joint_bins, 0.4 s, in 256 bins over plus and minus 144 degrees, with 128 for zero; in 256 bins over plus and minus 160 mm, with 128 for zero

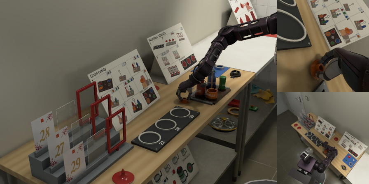R joints 71 18 -110 83 30 -60 80, 550 -22 24, 3 -17 -99, 99 17 0, 23, tips 13 21 105, 20 56 105, 5 56 105, -8 34 56, -18 33 50. Torso joints 771. Base. Camera 296 1788 926, 25 -87 -43, -96 -26 -2

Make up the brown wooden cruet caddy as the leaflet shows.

128 128 128 128 128 128 128 18 129 134 127 127 126 128 128 126 127 128 128 127 128 128 128 128 128 128 128
